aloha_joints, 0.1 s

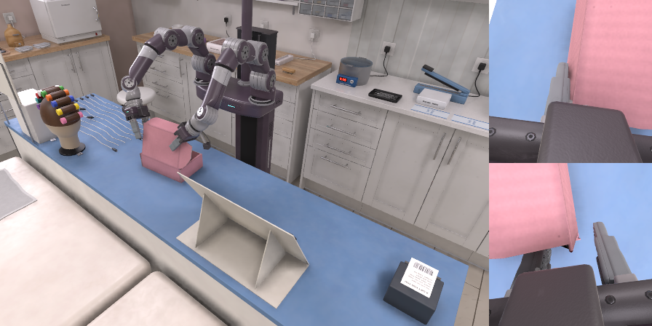R joints 0 27 44 58 42 45 -129, 571 -83 154, 20 48 -86, 95 10 28, 50. L joints 6 30 32 80 67 44 -149, 555 99 157, 29 -61 -73, -95 -10 -29, 7. Torso joints 710. Base. Camera 1285 1012 860, -66 -50 -57, -61 79 2
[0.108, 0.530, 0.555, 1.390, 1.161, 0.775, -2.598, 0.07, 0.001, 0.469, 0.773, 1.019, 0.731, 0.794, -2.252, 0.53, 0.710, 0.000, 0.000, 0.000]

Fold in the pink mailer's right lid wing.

[0.106, 0.527, 0.559, 1.391, 1.171, 0.772, -2.609, 0.00, 0.019, 0.529, 0.773, 0.960, 0.851, 0.896, -2.350, 0.53, 0.710, 0.000, 0.000, 0.000]
